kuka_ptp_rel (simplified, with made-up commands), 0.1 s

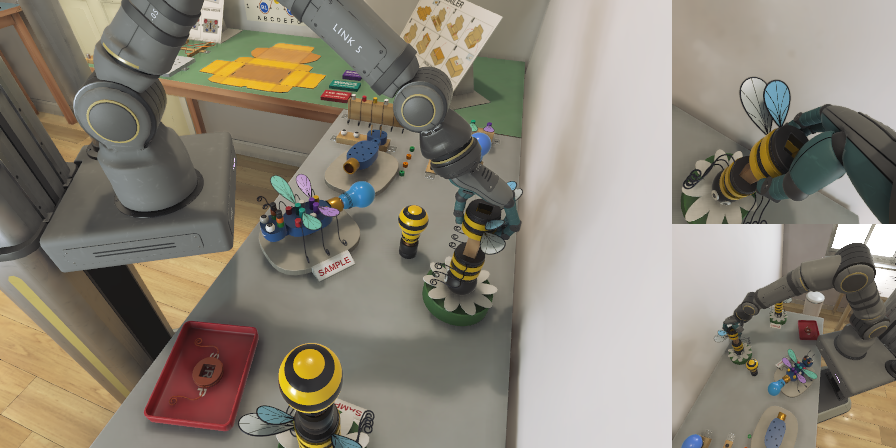R joints 2 33 -24 97 13 16 13, 562 -197 194, 6 7 -100, 77 -64 0, 44, tips 11 11 104, 20 69 105, 6 68 105. Torso joints 576. Base. Camera 286 -567 594, 11 71 -70, 99 -16 -2

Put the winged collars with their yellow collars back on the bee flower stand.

PTP_REL {A1 0.32, A2 0.63, A3 0.42, A4 0.11, A5 0.21, A6 -0.77, A7 -0.11}
GRIP(30.0)
